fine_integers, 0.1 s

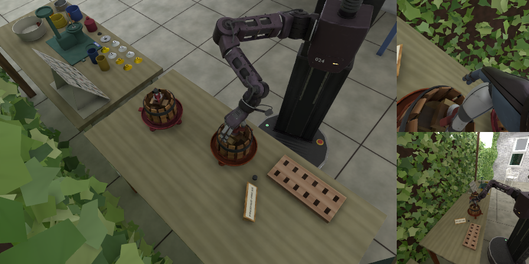R 537 -249 198, 9 -5 -99, 86 -50 10, 81, tips 8 -12 101, 20 90 104, 6 90 105, -9 34 56, -18 34 49. Base. Camera 1086 -84 1082, -47 -28 -83, -42 90 -7
53682,-24939,19812,26407,15271,739,8060,766,-1172,10084,1975,8955,10412,585,8982,10468,-859,3375,5555,-1849,3370,4902,0,0,0

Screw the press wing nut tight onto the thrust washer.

57102,-25294,19756,26415,15261,770,8060,1166,-1072,10184,1958,8998,10376,581,9053,10470,-862,3299,5506,-1806,3338,4858,18,-8,1
